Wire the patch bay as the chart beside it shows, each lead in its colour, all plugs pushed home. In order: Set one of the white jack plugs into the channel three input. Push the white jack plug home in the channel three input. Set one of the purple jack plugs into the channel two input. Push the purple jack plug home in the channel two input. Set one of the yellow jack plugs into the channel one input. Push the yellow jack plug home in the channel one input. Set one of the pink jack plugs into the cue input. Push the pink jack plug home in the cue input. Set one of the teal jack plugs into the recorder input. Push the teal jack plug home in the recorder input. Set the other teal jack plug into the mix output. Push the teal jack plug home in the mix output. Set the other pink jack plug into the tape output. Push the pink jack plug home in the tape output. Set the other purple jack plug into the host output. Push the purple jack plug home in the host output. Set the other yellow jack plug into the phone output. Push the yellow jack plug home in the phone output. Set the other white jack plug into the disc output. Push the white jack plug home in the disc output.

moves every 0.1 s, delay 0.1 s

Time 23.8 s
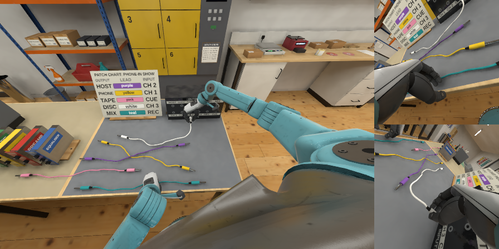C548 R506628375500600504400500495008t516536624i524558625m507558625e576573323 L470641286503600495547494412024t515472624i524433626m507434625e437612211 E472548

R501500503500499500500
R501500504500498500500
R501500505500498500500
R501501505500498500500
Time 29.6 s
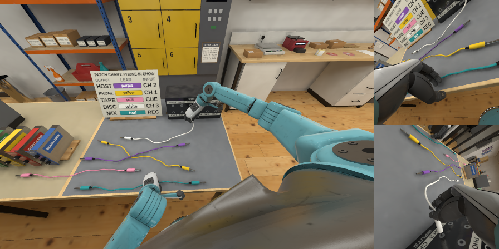C548 R508630376498594534413515453000t516540625i525556627m506554627e576573323 L470641286503600495547494412024t515472624i524433626m507434625e437612211 E472548

Rt501512496i498492497m499492497
Rt502522491i496488495m499487494
Rt503529486i495487493m499484492
R501500503t503529486i496487493
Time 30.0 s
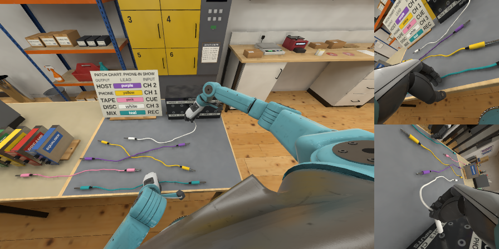C548 R508630376498594534413515453000t515541624i524550626m506553626e576573323 L470641286503600495547494412024t515472624i524433626m507434625e437612211 E472548

R501500506i497488494
R500499510m501485492
R500499511
R501499512
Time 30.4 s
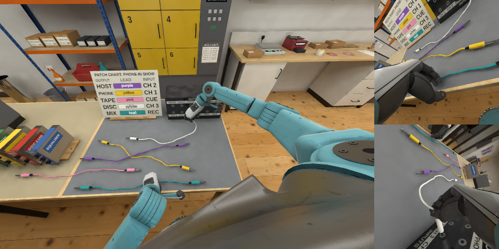C548 R508630377498594533413515452000t515545623i521550625m504552626e575573324 L470641286503600495547494412024t515472624i524433626m507434625e437612211 E472548

R500499513
R499498514t504523489
R499497515
R499496516
